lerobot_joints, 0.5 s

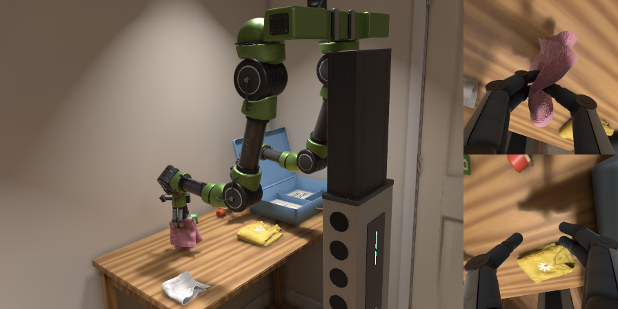R joints 4 12 84 42 -86 103, 569 -175 134, 3 6 -100, -29 -96 -7, 53, tips 0 -36 145, 12 35 147, -12 35 147. L joints 4 8 89 37 -81 111, 546 189 122, 0 0 -100, 44 -90 0, 0, tips 0 6 141, 12 -7 144, -12 -8 144. Torso joints 769. Base. Camera -679 1142 782, 68 -70 -24, -72 -69 -5
{"right_j1.pos": 4.3, "right_j2.pos": 12.2, "right_j3.pos": 84.2, "right_j4.pos": 42.5, "right_j5.pos": -85.5, "right_j6.pos": 102.8, "right_grip.pos": 42, "right_thumb_x.pos": 0.0, "right_thumb_y.pos": -35.8, "right_thumb_z.pos": 145.3, "right_index_x.pos": 11.5, "right_index_y.pos": 34.5, "right_index_z.pos": 146.6, "right_middle_x.pos": -11.5, "right_middle_y.pos": 34.6, "right_middle_z.pos": 146.7, "left_j1.pos": 4.2, "left_j2.pos": 7.8, "left_j3.pos": 88.8, "left_j4.pos": 37.2, "left_j5.pos": -80.9, "left_j6.pos": 111.2, "left_grip.pos": 0, "left_thumb_x.pos": 0.0, "left_thumb_y.pos": 5.7, "left_thumb_z.pos": 141.1, "left_index_x.pos": 11.5, "left_index_y.pos": -6.7, "left_index_z.pos": 143.8, "left_middle_x.pos": -11.5, "left_middle_y.pos": -7.7, "left_middle_z.pos": 143.9, "t1.pos": 769.4, "forward.pos": 0.0, "left.pos": 0.0, "turn_left.pos": 0.0}

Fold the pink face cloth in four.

{"right_j1.pos": 7.5, "right_j2.pos": 11.8, "right_j3.pos": 85.8, "right_j4.pos": 40.9, "right_j5.pos": -95.5, "right_j6.pos": 94.7, "right_grip.pos": 46, "right_thumb_x.pos": 0.0, "right_thumb_y.pos": -39.0, "right_thumb_z.pos": 145.3, "right_index_x.pos": 11.5, "right_index_y.pos": 37.1, "right_index_z.pos": 146.6, "right_middle_x.pos": -11.5, "right_middle_y.pos": 37.1, "right_middle_z.pos": 146.7, "left_j1.pos": 7.7, "left_j2.pos": 12.3, "left_j3.pos": 83.7, "left_j4.pos": 40.2, "left_j5.pos": -96.0, "left_j6.pos": 91.9, "left_grip.pos": 0, "left_thumb_x.pos": 0.0, "left_thumb_y.pos": -17.0, "left_thumb_z.pos": 126.4, "left_index_x.pos": 11.5, "left_index_y.pos": 12.3, "left_index_z.pos": 133.8, "left_middle_x.pos": -11.5, "left_middle_y.pos": 12.3, "left_middle_z.pos": 133.8, "t1.pos": 769.4, "forward.pos": 0.0, "left.pos": 0.0, "turn_left.pos": 0.0}
